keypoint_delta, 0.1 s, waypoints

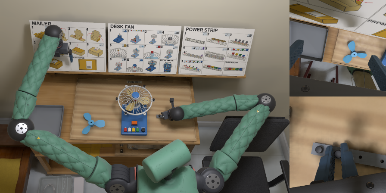R 264 1704 942, -20 86 48, 92 0 39, 12. L -383 1332 1061, 0 100 0, 100 0 2, 110. Camera 1762, 6 85 53, 100 -7 0

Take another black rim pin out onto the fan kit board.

R500506500510500504488500495 L500500500500500499500500499
